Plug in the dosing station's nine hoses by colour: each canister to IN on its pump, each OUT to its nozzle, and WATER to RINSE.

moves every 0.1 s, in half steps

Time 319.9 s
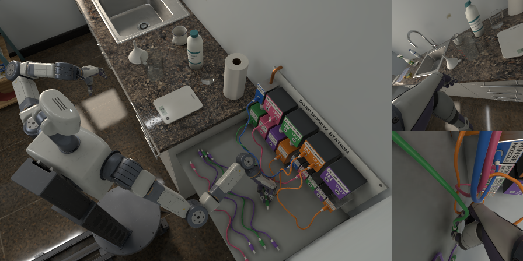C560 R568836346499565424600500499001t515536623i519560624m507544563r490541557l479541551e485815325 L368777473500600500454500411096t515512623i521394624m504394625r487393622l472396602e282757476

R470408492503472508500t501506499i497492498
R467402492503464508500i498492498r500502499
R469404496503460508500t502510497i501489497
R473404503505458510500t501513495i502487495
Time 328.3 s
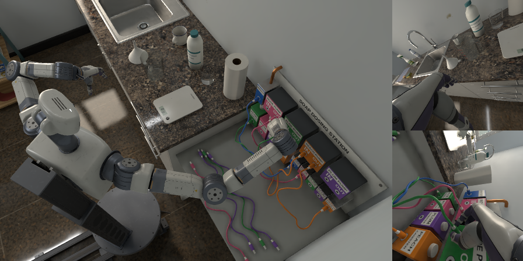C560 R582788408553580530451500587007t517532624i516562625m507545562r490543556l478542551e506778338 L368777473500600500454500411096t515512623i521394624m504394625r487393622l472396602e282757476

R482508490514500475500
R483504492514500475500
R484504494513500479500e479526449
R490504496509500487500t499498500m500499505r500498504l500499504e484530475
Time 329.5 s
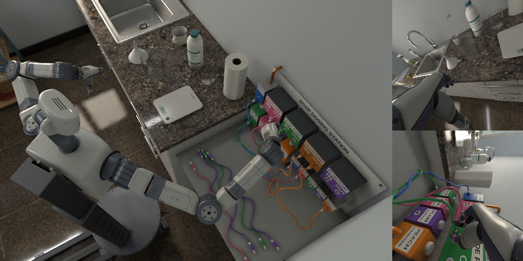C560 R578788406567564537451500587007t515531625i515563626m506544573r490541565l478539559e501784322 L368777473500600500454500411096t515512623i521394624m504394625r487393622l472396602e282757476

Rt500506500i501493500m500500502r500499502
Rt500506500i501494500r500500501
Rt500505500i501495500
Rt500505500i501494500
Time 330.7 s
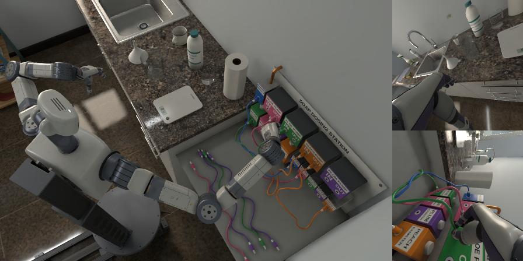C560 R579788406566565538450500587000t516538625i516555626m506544569r490540561l479540555e501783323 L367777472500600500454500411096t515512623i521394624m504394625r487393622l472396602e282757476

R523504510m500500497r500500497l500500498
R525506511
R526508513m500500497r500501497l500501498
R528510511
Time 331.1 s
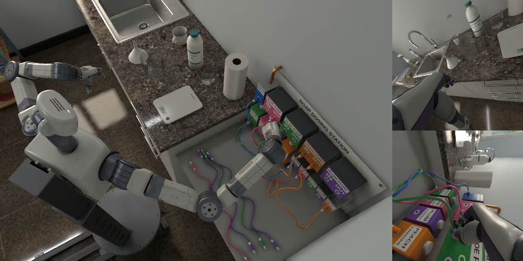C560 R580787407566565538450500587000t519539625i516556627m506544566r490540558l479540553e502783325 L367777472500600500454500411096t515512623i521394624m504394625r487393622l472396602e282757476

R529510510m500500497
R525512509
R523512507m500501498r499501499l500501499
hold
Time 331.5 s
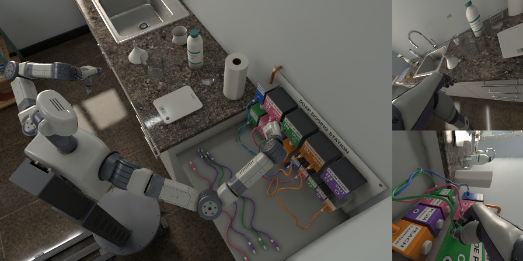C560 R581787407566565538450500586000t519539625i517556627m506544563r490541557l478541551e503782327 L367777472500600500454500411096t515512623i521394624m504394625r487393622l472396602e282757476

hold
R514510502r500502499
R506508500
R499506499
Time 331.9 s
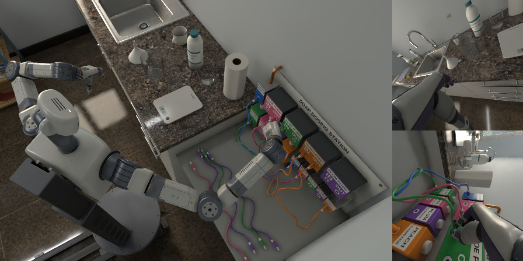C560 R580787407566564538450500587000t518539625i516556627m506545563r490543556l478541551e502782325 L367777473500600500454500411096t515512623i521394624m504394625r487393622l472396602e282757476

R493504496
hold
R496502499
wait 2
R499498499500500500500
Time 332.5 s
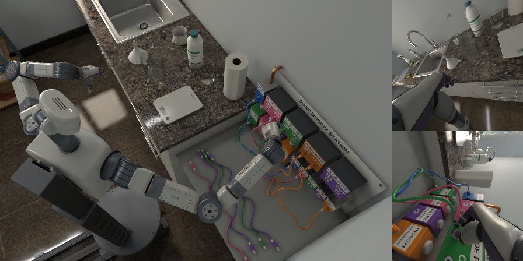C560 R580788407567564538451500587000t516539625i516556627m506545563r490543556l478541551e501783323 L368777473500600500454500411096t515512623i521394624m504394625r487393622l472396602e282757476

hold
hold
R499500499
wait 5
Rt500516494i503483493m500500501r500500501l500500501
R497500497t499504498i501495497m500499505r500498504l501499503
R496502499t499491500i500508499m500499509r500497508l501498507
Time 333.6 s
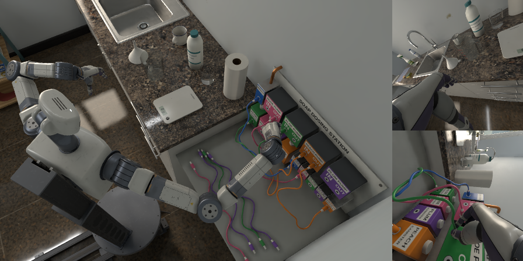C560 R580788407567564538451500587000t516539625i516557627m506545563r490543556l478541551e501783323 L368777473500600500454500411096t515512623i521394624m504394625r487393622l472396602e282757476

Rt499487500i499511499m500499506r500498505l500498504
Rt500486499i499513499
R499498499t500492500i499508500m500500502r500500502l500500502
Rt500497500i500502500r500499503
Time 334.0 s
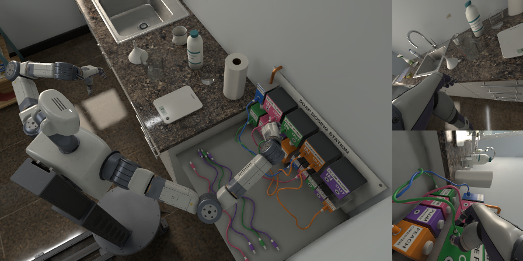C560 R579788407567564538451500587016t515525624i515569625m507544571r490540562l478539557e501783323 L368777473500600500454500411096t515512623i521394624m504394625r487393622l472396602e282757476

Rm500500502
R491488495t500501500m500500502r500500502l501500502
R478468486m500500502
R466464472500506500500
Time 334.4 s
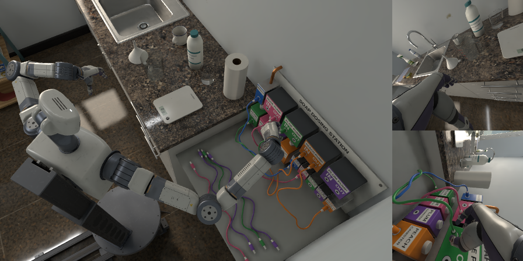C560 R577785405567564538451500587016t515525624i515568625m507543573r490540566l479539559e501783321 L368777473500600500454500411096t515512623i521394624m504394625r487393622l472396602e282757476

R462476455501514501500
R462494437501524501500
R469504421501532501500
R475514405501542501500
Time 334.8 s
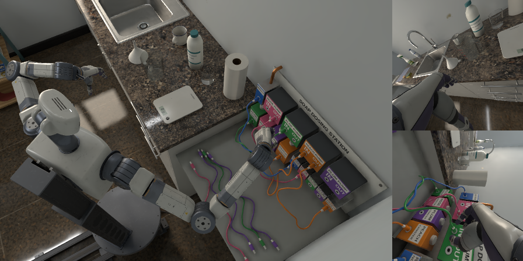C560 R570782393572564528464499593016t515525624i515568625m507543574r490540566l479539560e494794315 L368777473500600500454500411096t515512623i521394624m504394625r487393622l472396602e282757476

R480522391501550501500
R485526382501554501500
R495528380503554503500
R505528381503554503500
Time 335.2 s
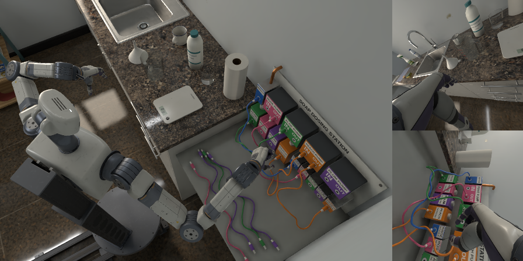C560 R567787369577564503499497600016t515525624i515568625m507543574r490540566l479539560e483808310 L368777473500600500454500411096t515512623i521394624m504394625r487393622l472396602e282757476

R509528379500554503500
R512528382499554501500
R515532382500552503500
R518538384500552503500
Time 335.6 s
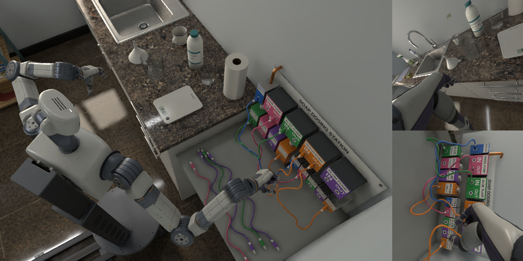C560 R568793343571566475536496593016t515525624i515568625m507543574r490540566l479539560e474815308 L368777473500600500454500411096t515512623i521394624m504394625r487393622l472396602e282757476

R519542386499550501500
R518550390497548503500
R517560391496548502500
R514572400497544500500
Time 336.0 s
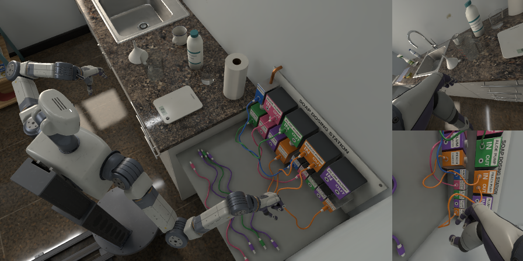C560 R570801322560567455562498578016t515525624i515568625m507543574r490540566l479539560e468820307 L368777473500600500454500411096t515512623i521394624m504394625r487393622l472396602e282757476

R511584410497538500500
R504596426496528499500
R497608444494522500500
R495604463496512499500
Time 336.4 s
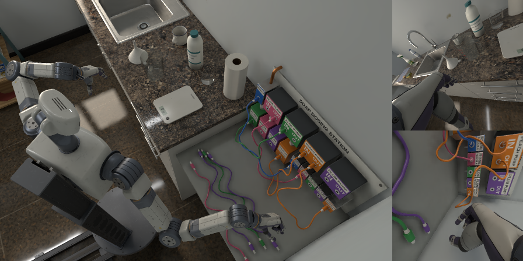C560 R571821303546565439580499560016t515525624i515568625m507543574r490540566l479539560e460827309 L368777473500600500454500411096t515512623i521394624m504394625r487393622l472396602e282757476

R496588483497506500500
R498558496
R500528500
hold
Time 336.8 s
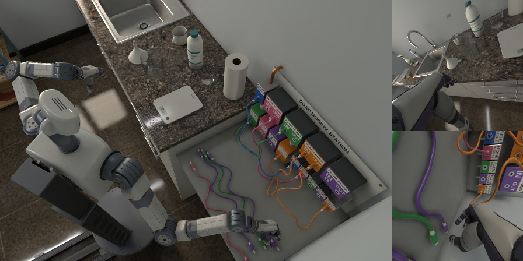C560 R570834300544564437582500557016t515525624i515568625m507543574r490540566l479539560e455831311 L368777473500600500454500411096t515512623i521394624m504394625r487393622l472396602e282757476

hold
hold
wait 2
R502512504501502499500
R503526505503506500500
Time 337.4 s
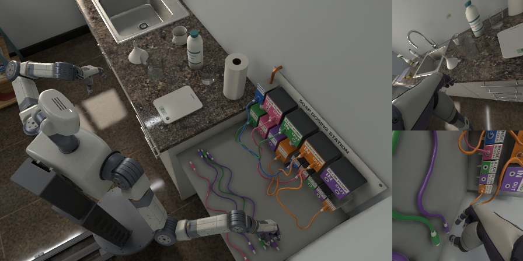C560 R570836301544565437582499557016t515525624i515568625m507543574r490540566l479539560e455831311 L368777473500600500454500411096t515512623i521394624m504394625r487393622l472396602e282757476

R502534504
R501530501
R500522500
R500514500
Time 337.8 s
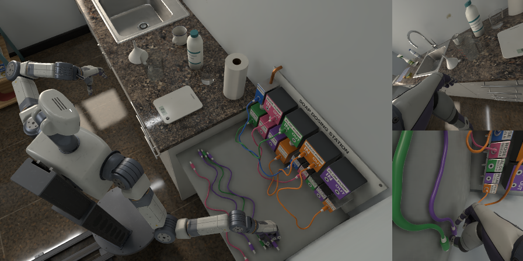C560 R571841301542565437583499555016t515525624i515568625m507543574r490540566l479539560e454832313 L368777473500600500454500411096t515512623i521394624m504394625r487393622l472396602e282757476

hold
hold
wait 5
R499502499t500505500i500496500
R499504499
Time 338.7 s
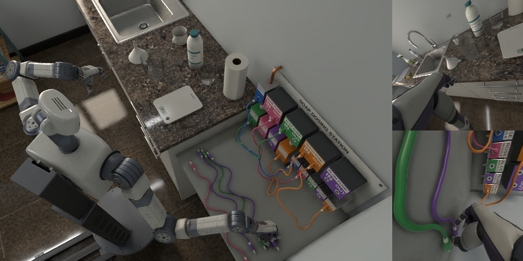C560 R571842301542565437583499555013t515527625i515567625m507543574r490540566l479539560e454833313 L368777473500600500454500411096t515512623i521394624m504394625r487393622l472396602e282757476

Rt500505500i500496500
Rt501505500i500496500
Rt501505500i500496500
Rt500505500i500495500
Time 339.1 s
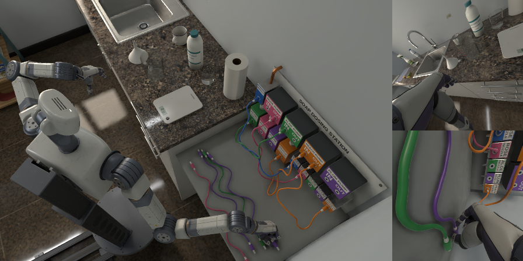C560 R570842301542565437583499555006t514532625i515563626m507543574r490540566l479539560e453833313 L368777473500600500454500411096t515512623i521394624m504394625r487393622l472396602e282757476

Rt501505500i501495500
Rt501501500i501494500
Rt501509497i501491497m500500499r500500499l500500499
R500498497t502519493i503482493m500500497r500500497l500500497
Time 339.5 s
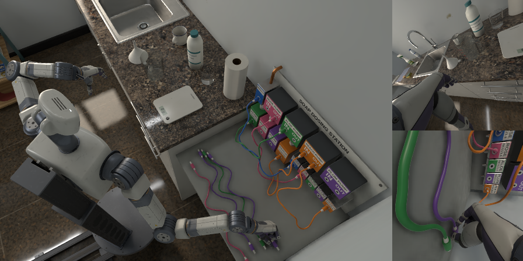C560 R570842301543565437583499555004t515533625i515561626m507544574r490540566l479539560e453833314 L368777473500600500454500411096t515512623i521394624m504394625r487393622l472396602e282757476

R500476497499500501500t503527489i505476489
R500446497497500506500t503522491i504479491m500500497r500500497
R498418493497496519500t501514495i502487495m500500497r500500497l501501498
R494408489493492534500t501511496i502490496m500500497l501501498e567438461
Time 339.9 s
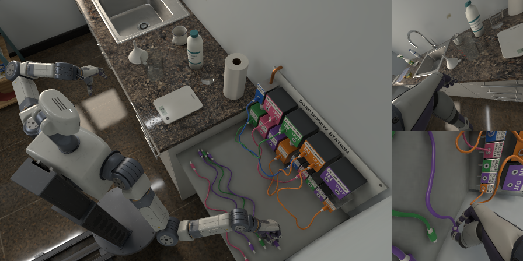C560 R570830300538567436582508557002t515535624i516560625m507544570r490540562l479540556e458829310 L368777473500600500454500411096t515512623i521394624m504394625r487393622l472396602e282757476

R487410491488482543500t501512496i502488496m500500497r500500497l501501498e570426458
R481424497487470545500t502515495i503485495m500500497r500500497l500500498
R476444503487460542500t502517494i503482494m500500497l500500498
R474462509488454538500t502519493i503480492m500500497r500501497l500500498
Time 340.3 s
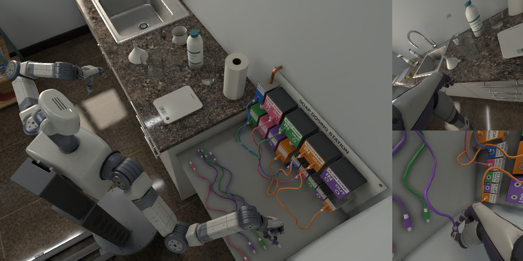C560 R566817299531571437565532569002t515535624i516560625m507544566r490540559l479540554e469814302 L368777473500600500454500411096t515512623i521394624m504394625r487393622l472396602e282757476

R473480516490450532500t502517494i502482493m500500497l500501498
R473490519493446526500t502519493i503481492
R474502520493442520500t503522492i504478491m500501498r499501499l500501499
R476510521492442515500t503524490i505476489l500501499
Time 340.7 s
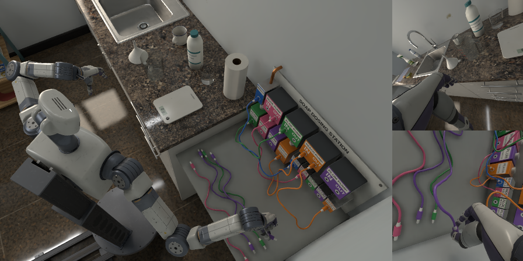C560 R561815304542574447523548585002t515535624i516560625m507545563r490541557l478541552e471809298 L368777473500600500454500411096t515512623i521394624m504394625r487393622l472396602e282757476

R477516523492442512500r499501499
R482522524493440507500r500502499
R487526523492440503500
R493530526490440499500t502522492i504479491
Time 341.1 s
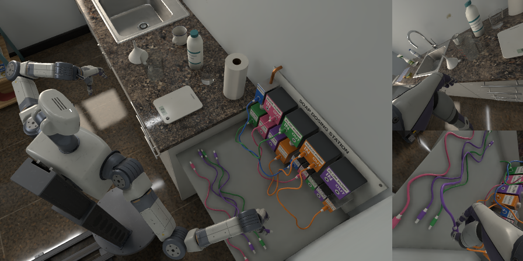C560 R558820310557573464485553583002t515535624i516560625m507545563r490543556l478542551e469808295 L368777473500600500454500411096t515512623i521394624m504394625r487393622l472396602e282757476

R504532528488442495500t502520493i504481492
R519534530487444488500t502522492i504479491
R539532537486446480500t502520493i503480492
R558526544487452472500t502517494i502482493
